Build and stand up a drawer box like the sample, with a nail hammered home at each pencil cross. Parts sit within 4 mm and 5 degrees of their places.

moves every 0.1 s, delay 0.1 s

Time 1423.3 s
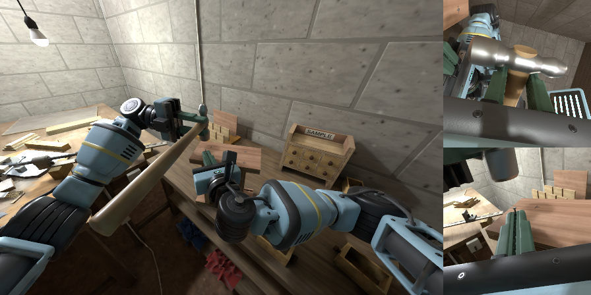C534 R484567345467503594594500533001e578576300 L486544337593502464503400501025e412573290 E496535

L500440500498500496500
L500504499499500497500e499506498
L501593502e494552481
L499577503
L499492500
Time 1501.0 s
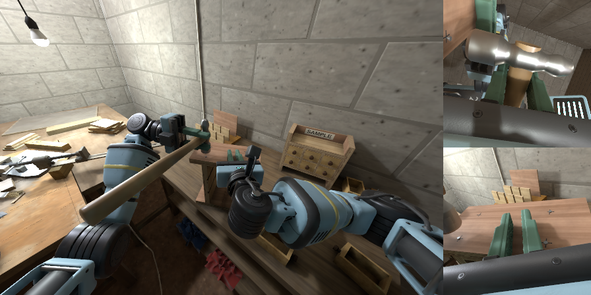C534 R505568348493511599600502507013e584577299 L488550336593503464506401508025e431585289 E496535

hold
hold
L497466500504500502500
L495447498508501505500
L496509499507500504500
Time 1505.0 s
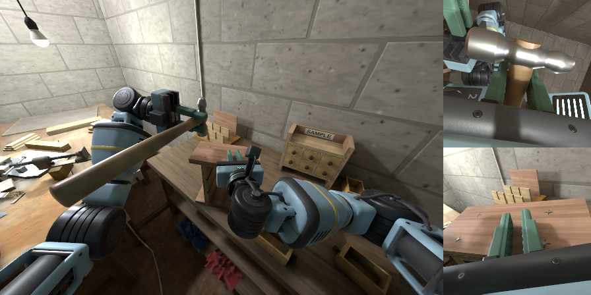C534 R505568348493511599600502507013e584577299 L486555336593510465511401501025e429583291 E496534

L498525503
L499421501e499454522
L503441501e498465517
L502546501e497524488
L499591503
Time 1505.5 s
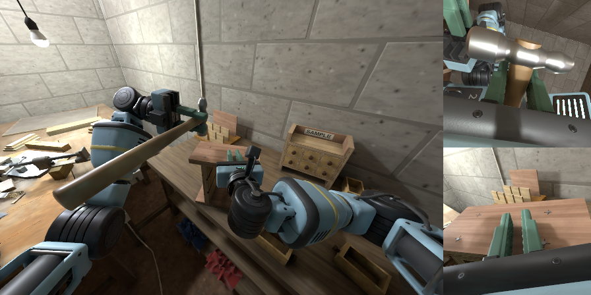C534 R505568348493511599600502507013e584577299 L486551336593510465511401500025e428584290 E496534

L497503502
L501416502
L502456501
L502565501
L498581503
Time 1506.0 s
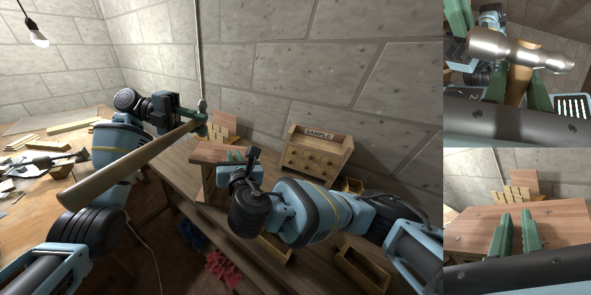C534 R505568348493511599600502507013e584577299 L486554336593510465511401500025e429586289 E496534

L498477502
L501416501
L502477499e497486506
L501581502e494543478
L498575504e489539481
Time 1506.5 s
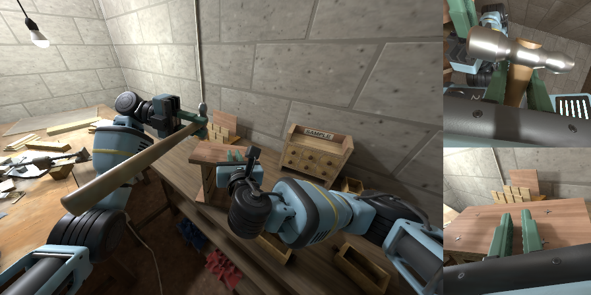C534 R505568348493511599600502507013e584577299 L486557336593510465511401500025e428588288 E496534

L498487502e490492504
L502465503
L502475501
L500495500
hold
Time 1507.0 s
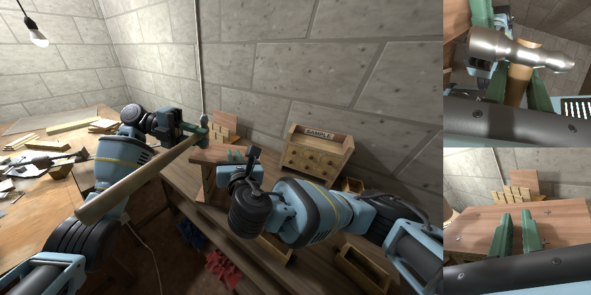C534 R505568348493511599600502507013e585577299 L486551335593509465510401501025e426584289 E496535

hold
hold
hold
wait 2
R505506501493501499503 L500490501
R512500501490501499500 L500480500501500501500
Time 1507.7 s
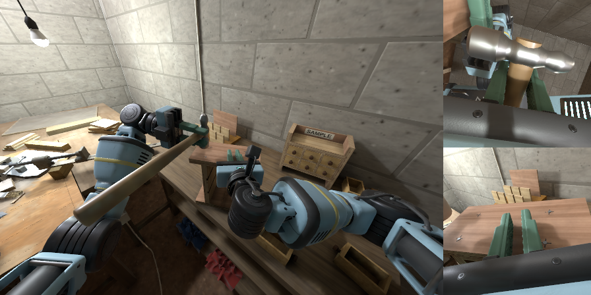C534 R505568348493511599600502507013e585577299 L486550335593509465510401501025e426583289 E496535

R527495501489502500500 L498476497506498501500
R542492499489504501500 L496480494511495502500
R551491497489506501500e537485488 L494484492515493502500
R553491497490506501500 L493487491516493503500
R554491498490506501500 L492490492516493503500
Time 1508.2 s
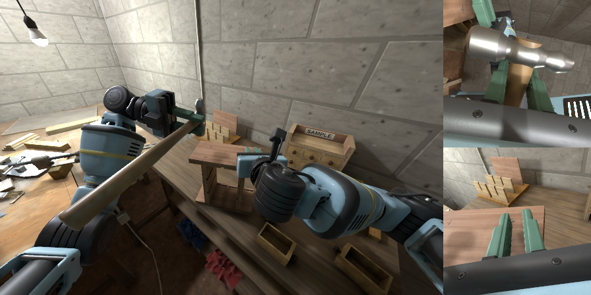C534 R525564347500530595600503499016e601570294 L485540332595518475514402484025e422581290 E496535

R554492498489505500500 L493490492516493503500
R555491497489506500500 L493489492516493503500
R554491497490506500500 L492488491516493502500
R554491497490506501500 L492488492516493502500
R554492497489506501500 L492489492516494503500
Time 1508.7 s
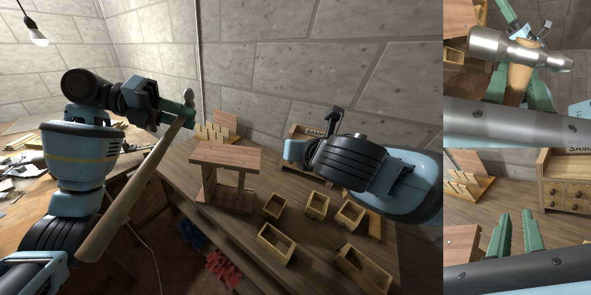C534 R554560346509548587599502489016e620562280 L480534328596528495523413457025e416581288 E496535

R555493497489506501500 L492488492516494503500
R555496498490506500500 L492488492516493503500
R554504498491505501500 L492487492516493503500
R552514499491505501500 L492487492516493503500
R550523500492505501500 L492487492517493503500
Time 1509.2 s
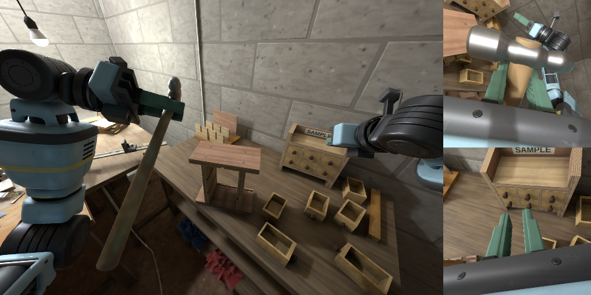C534 R584559345516564575598501478016e634556263 L476527324593532516535431437025e410579287 E496535

R547528501493505502500 L492487492517493503500
R546530500493505502500 L492487492516493502500
R546531500493505502500 L492487492516493502500
R546531501494504502500 L492487492516493503500
R546531501494504501500 L492486492516493503500
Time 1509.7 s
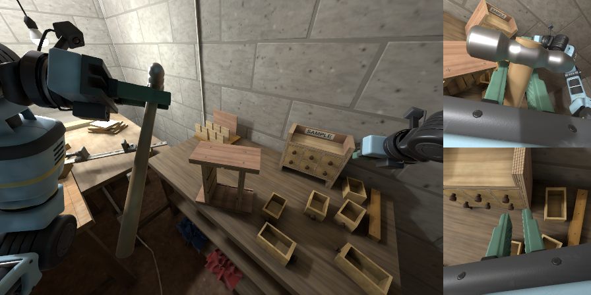C534 R609574346520574564595501470016e641552247 L472520320588528538547455424025e404578286 E496535

R546530500493505501500 L492486491516493503500
R546530500493505502500 L491486491516493503500
R546530500493504502500 L491486492516493503500
R546530500494504502500 L492486492516493503500
R545529500494505501500 L493487492515494502500
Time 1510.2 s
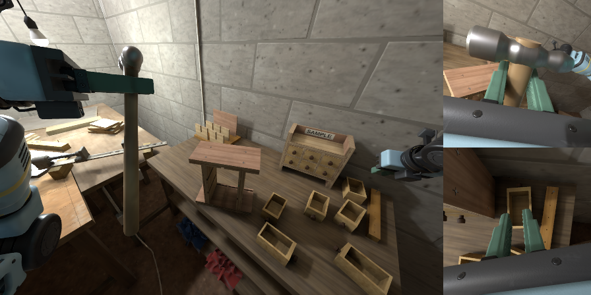C534 R634591346522582553593500462016e642551243 L467513315580518557560483422025e399575284 E496535

R542529501494504501500 L494488493513495502500e497499499
R531530503495503501500 L495491495510496502500
R520531504 L496493496507497501500
R510527504499501500500 L497496498504498500500
R505520503 L499498499
